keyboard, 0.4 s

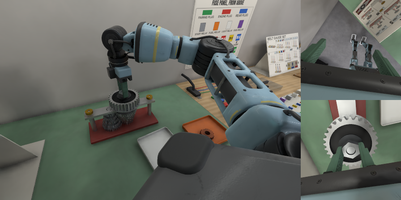R -112 312 491, 1 100 0, 49 0 -87, 35. L -415 95 -106, 0 100 0, 59 0 81, 110. Base. Head -54 36. Camera 494, 0 58 81, 100 0 0

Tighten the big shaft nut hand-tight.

R> e46 j1 x35
